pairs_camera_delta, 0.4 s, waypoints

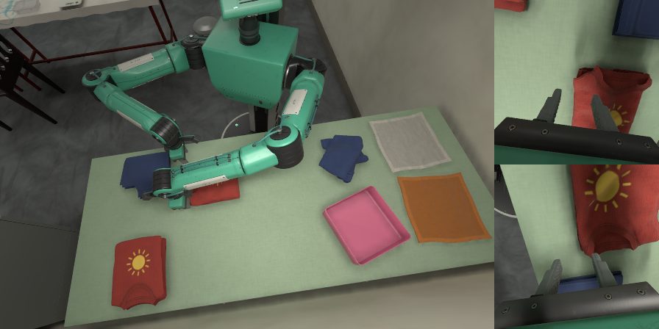R -262 -32 937, 8 40 91, 19 89 -41, 50. L -233 136 860, 8 39 92, -7 -92 39, 50. Base. Camera 947, -6 -40 -91

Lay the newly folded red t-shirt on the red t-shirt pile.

R: position x=+13 y=+25 z=+24 rotation rx=-3.7 ry=+1.3 rz=+3.4 | L: position x=+7 y=+1 z=+37 rotation rx=+3.4 ry=-2.3 rz=-2.9 | base forward=+0 left=+0 turn_left=+0.0
